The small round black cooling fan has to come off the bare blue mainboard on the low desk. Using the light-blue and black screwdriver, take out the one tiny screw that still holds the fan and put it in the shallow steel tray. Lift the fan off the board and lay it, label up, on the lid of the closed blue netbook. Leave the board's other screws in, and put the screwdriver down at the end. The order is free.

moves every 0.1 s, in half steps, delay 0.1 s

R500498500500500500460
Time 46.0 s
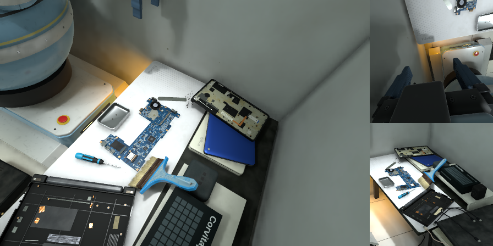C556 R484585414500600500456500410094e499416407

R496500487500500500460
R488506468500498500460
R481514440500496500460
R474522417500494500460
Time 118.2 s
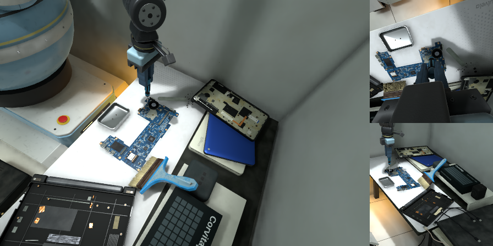C556 R489615364502600498560500580017e514450385

R505496502500620500500e483486426
R505496502500620500500
R507496501500620500500
R506496499500620500500
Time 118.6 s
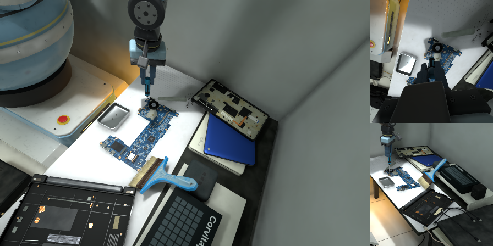C556 R490615364500600497600500504017e511447370

R505498497500620500500
R505498497502618499500
R504498496502618499500e477500431
R502496495500620500500e474502430
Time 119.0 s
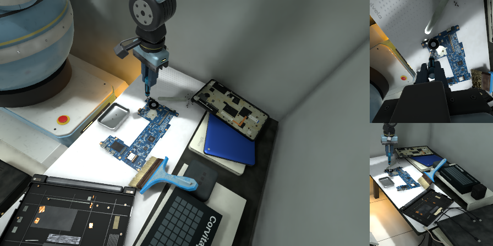C556 R492615364498600498567500425017e507446358

R502496495500620500500
R501498493500620500500
R498498492500620500500
R496498493500620500500e453516405
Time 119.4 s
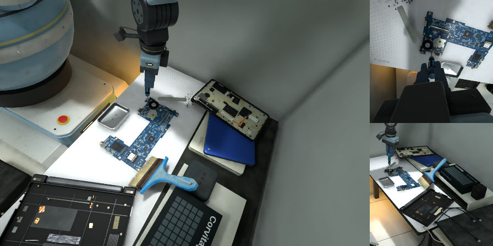C556 R492615362497600500484500401017e502447344

R496496496500618500500e441524391
R496496496502618499500e430534383
R494498496502620499500e421544383
R494498496500620500500e415554384
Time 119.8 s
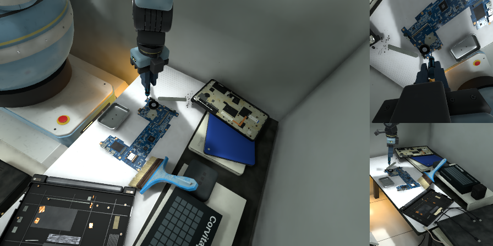C556 R491615361498600503414500449017e490451323

R493498499500612500500e413562393
R494496501499604498500e416564408
R494498501499590498500e428562427
R495500503500574500500e442554446
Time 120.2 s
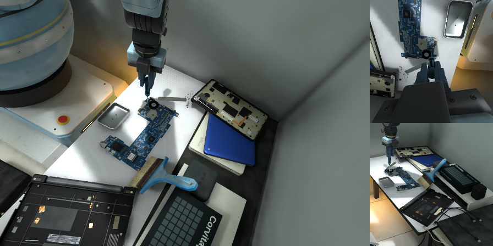C556 R490615361501600503404500527017e473463301

R496500502500544500500e468534471
hold
R500498500
hold
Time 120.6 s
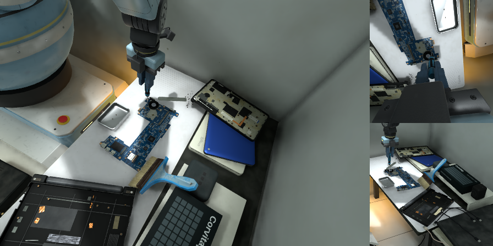C556 R489615361501600502414500552017e465470294

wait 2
R500500500
R500502500
R498504501
R498504501500498500500
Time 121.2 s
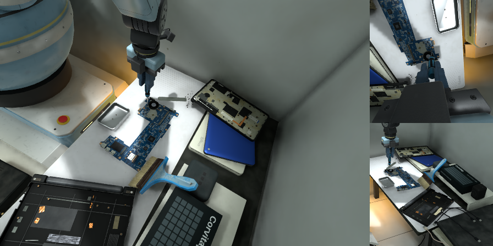C556 R490616361501600502414500551017e465470294

R500502500500488500500
R500502500500476500500
R503502501500464500500
R503502501500456500500e532480529
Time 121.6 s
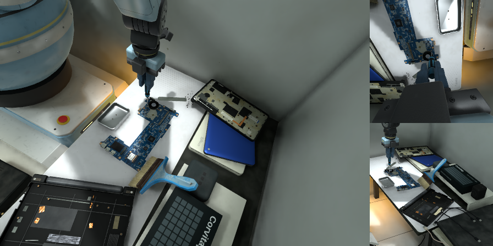C556 R490616361501600502409500541017e467469296

R502502499500450500500
R502502499500446500500
R503502501500444500500
R503502501500442500500
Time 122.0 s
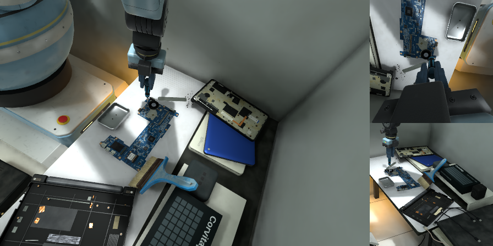C556 R490616361500600503400500501017e477461306

R503502501500440500500e542478548
R503502501500436500500
R503502501499434498500
R504502503499434498500
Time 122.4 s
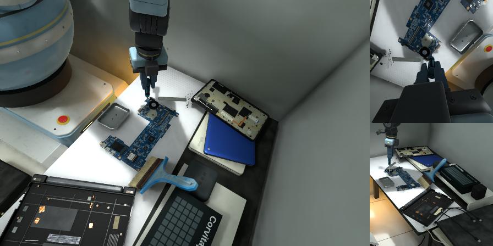C556 R491616361499600503407500462017e484456313

R504502503498434501500
R504502503498432501500
R504502503499428498500e538490557
R502502504499426498500e529494550
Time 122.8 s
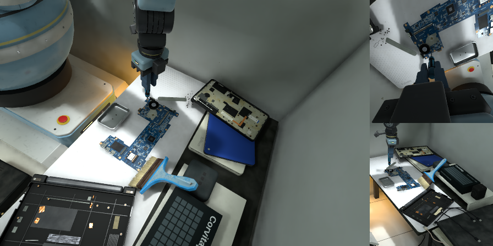C556 R492616361498600502436500423017e494451328

R503502505500426500500e532496555
R503502505500424500500
R500502504499422498500
R500502504499422498500
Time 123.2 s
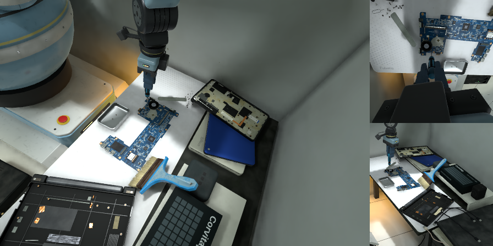C556 R492616362497600501484500401017e500448340

R500502504500422500500
R500502504500422500500
R498502505499422498500
R498502505501422497500
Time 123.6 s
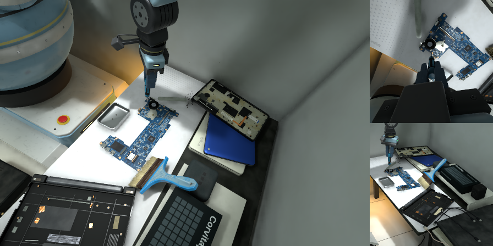C556 R492616363497600499539500408017e505447351

R498502505500422500500
R500502504500422500500e513506531
R497502504500422500500e512508528
R496502502502422499500e511508526
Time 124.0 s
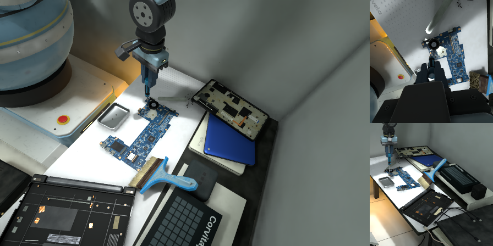C556 R491616364498600497586500449017e508447360

R496502502502422499500
R496502502500422500500
R496502502500422500500
R495502503500422500500
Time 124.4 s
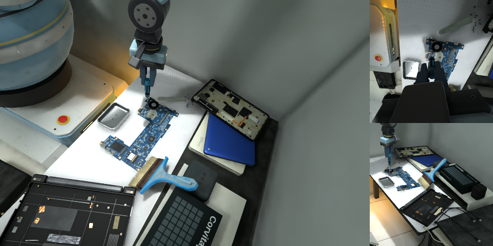C556 R490616364500600497600500496017e510448366

R496502500500422500500
R496502500500422500500e511512539
R496502500500422500500e509512536
R495502498500422500500e510514542
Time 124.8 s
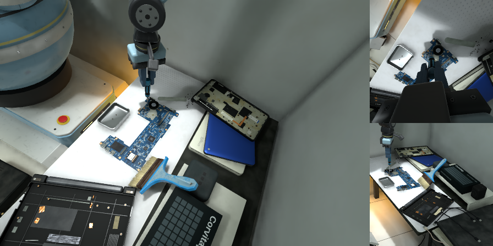C556 R490616364501600498587500550017e512449375

R497502499500426500500e511516548
R496502497501430502500
R499502498500436500500
R497502499500442500500
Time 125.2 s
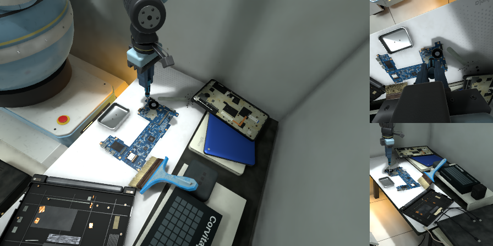C556 R489616363502600499550500586017e514451384

R499500498500452500500
R499500498500462500500
R499500498500478500500
hold
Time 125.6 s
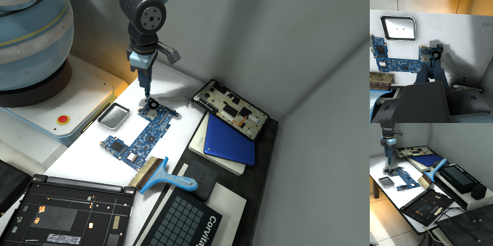C556 R489616363503600500521499598017e515454391

hold
R500490500499502503500
R498478501499508503500
R498464501502524504500
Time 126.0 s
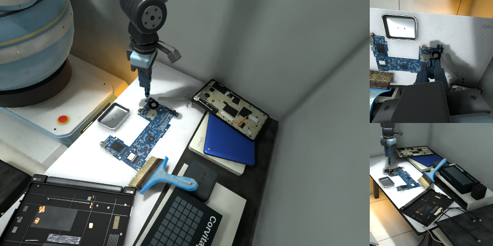C556 R489614363502600499522500598017e515452392

R496460500503544505500
R493470495504570504500
R491486491506592504500
R488494490509606504500e463480358
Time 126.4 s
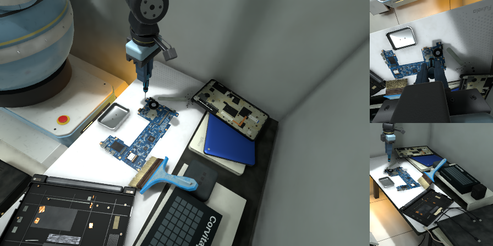C556 R488609362499600501557499582017e511443380

R488494490511610504500e455488357
R487494488511612504500e452494368
R487494488510614502500e450500377
R490494489511614499500e445506380
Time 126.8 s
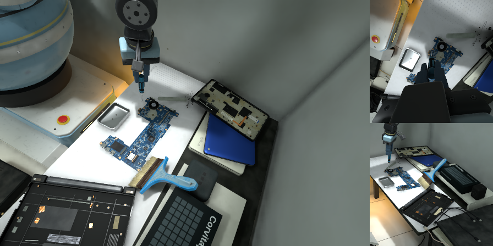C556 R485609359502600509600498504017e500440346

R490496489512614496500e438512379
R493496486513612489500e427522371
R495494485512612483500e416532368
R494494483513612480500
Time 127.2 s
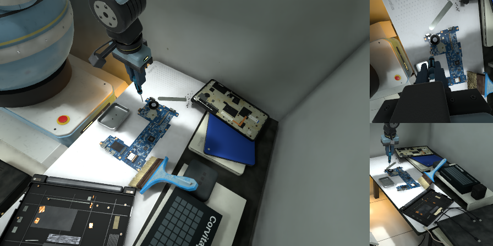C556 R484608357514598511577496436017e490442327

R493494481512610479500
R485502470511604472500e418574398
R476510461509594464500e409598398
R466520450506568454500e372628383
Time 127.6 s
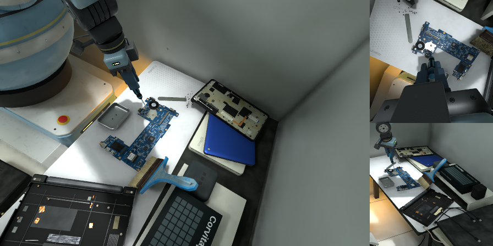C556 R481609352536593499508496400017e472453303

R459528440502542450500e339642384
R451534433496522446500e321644401
R447538430491510442500
R444540427486502440500
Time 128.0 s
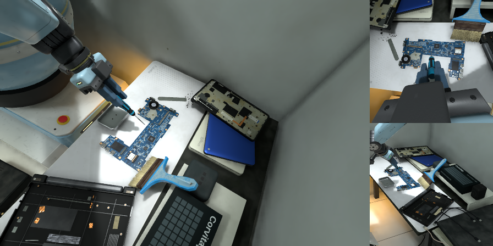C556 R471616336569571484477500403017e431487277

R441540427484498441500
R437538428484498441500
R436538429486498440500
R434540430485498443500
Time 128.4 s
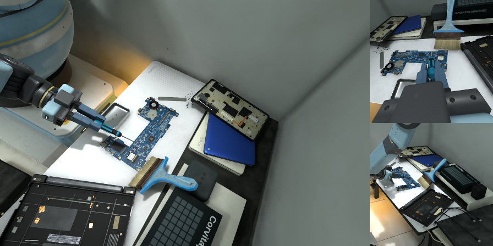C556 R461624323589539478476500403017e407505273

R435542432486498445500
R446550446488500454500
R469562469493500472500
R487562487
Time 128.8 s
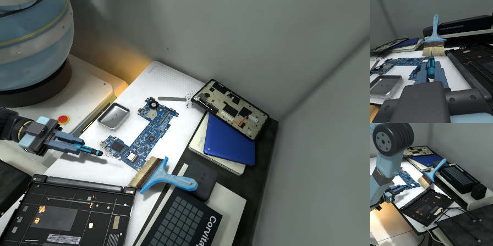C556 R449634310597502478478500403017e387527279

R496546497499500498500
R500526500
R500514500
R500506500
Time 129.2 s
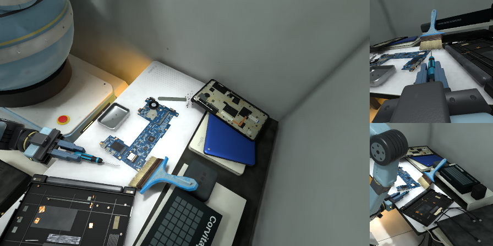C556 R448643309597500478478500403017e385539284

R500502500
hold
hold
R500498500500500500514
hold
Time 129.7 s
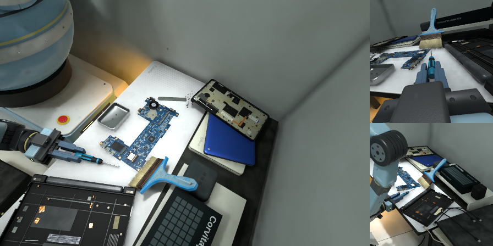C556 R448644309597500478478500403017e385539284

hold
hold
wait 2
R500474500
R502452504499500503500
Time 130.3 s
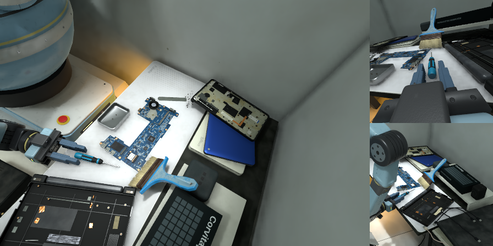C556 R448644309597500478478500403031e385539284

R513436513500498513500
R529436530498492528500
R544458547496488542500
R554486564496486555500
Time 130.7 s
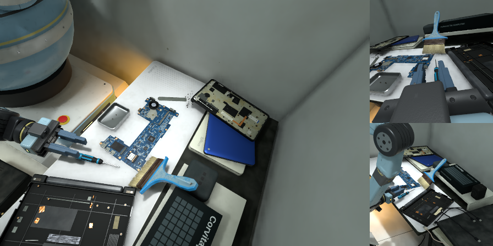C556 R452631313597514481481496402031e393520276

R558500572497484562500
R556502573496482564500e651414498
R555502571496482564500e673412515
R553502570496482564500e678414534
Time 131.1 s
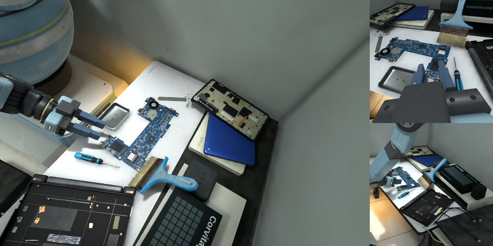C556 R464632328583555490496488401031e424502276

R547500564498484559500e661420545
R543498559498486555500e661424563
R539498556496488551500
R538496555496488551500e667424602
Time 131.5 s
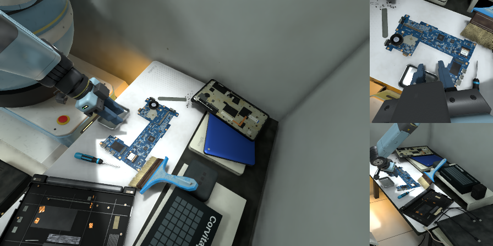C556 R474632341554584497513488402031e458486289

R537496551495488549500e641428604
R537494547497488548500e620434606
R537494547497488548500e614440617
R534496546496490547500e614448635
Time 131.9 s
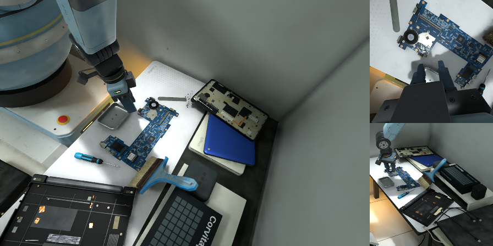C556 R481631352522598499526493404031e485472311

R531512540497490539500e607472643
R529526535497492535500e596494649
R521536523498496523500e572516623
R511540513499498512500e543532572
